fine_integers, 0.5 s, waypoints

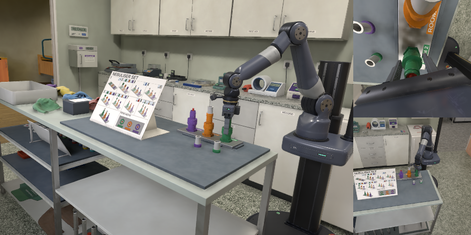R 439 -259 79, 0 0 -100, -92 -38 0, 56. Base. Camera 1486 324 421, -74 -63 -25, -66 75 6
43936,-25899,7894,26094,-17447,10,5554,0,0,0

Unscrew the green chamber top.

43970,-25899,7908,26095,-17446,11,4648,-3,-22,-1
